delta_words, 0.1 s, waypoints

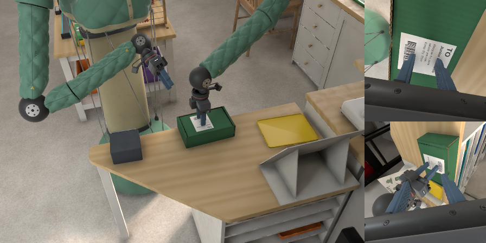R -94 859 1127, 53 63 -56, -20 74 64, 60. L 34 985 1047, 1 100 -3, 30 -3 -95, 38. Camera 1068, -3 69 72, 100 5 0

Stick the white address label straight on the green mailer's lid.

R right 0 L right 1 up 5 tipaway 0 open 32
